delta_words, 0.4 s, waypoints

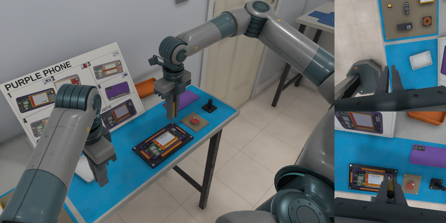R 21 616 688, 0 100 0, 73 0 68, 14. L -172 570 383, 0 100 0, -70 0 71, 9. Base. Camera 1545, 0 66 75, 100 0 0

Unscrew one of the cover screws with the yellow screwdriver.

R right 1 down 6 away 1 ccw 48 close 14 L right 0 tipaway 0 open 1 B500500500
